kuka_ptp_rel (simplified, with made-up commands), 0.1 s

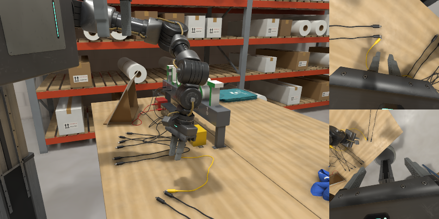R joints 152 7 -126 123 -34 40 -154, 380 -76 534, 0 0 -100, 0 -100 0, 110. L joints 77 20 -111 86 -63 2 23, 469 146 128, -19 -10 -98, -72 69 7, 23. Torso joints 917. Base. Camera 580 -557 530, -19 93 -32, 98 20 -1

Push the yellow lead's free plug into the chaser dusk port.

R: PTP_REL {A1 0.03, A2 -0.04, A3 0.07, A4 0.02, A5 0.01, A6 0.01, A7 0.10}
L: PTP_REL {A1 -1.40, A2 -1.82, A3 -1.10, A4 -3.66, A5 1.55, A6 1.06, A7 -4.98}
